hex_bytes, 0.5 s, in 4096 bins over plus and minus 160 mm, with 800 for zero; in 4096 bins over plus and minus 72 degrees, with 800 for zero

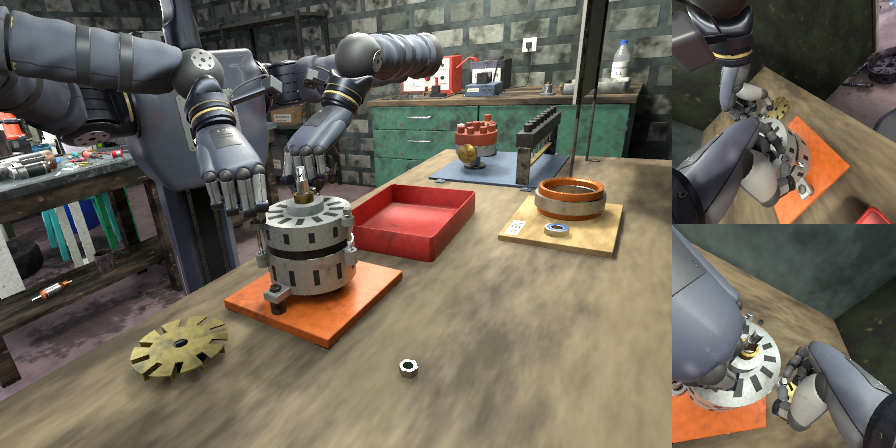R -134 204 542, 1 100 0, 46 -1 -89, 5, tips 18 32 106, 18 62 108, 6 43 74, -10 40 66, -21 39 59. L -54 203 643, 0 100 0, 74 0 67, 5, tips 17 -33 107, 18 -62 108, 7 -43 74, -10 -40 66, -21 -39 60. Camera 345, -3 37 93, 100 9 0

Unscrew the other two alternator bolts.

80B7F67FE8037FF9F5FFF7FE82180180F7A98058008008008008008008008008007F97F98037FE8029FAFFF8007D980180083C802800800800800800800800800800
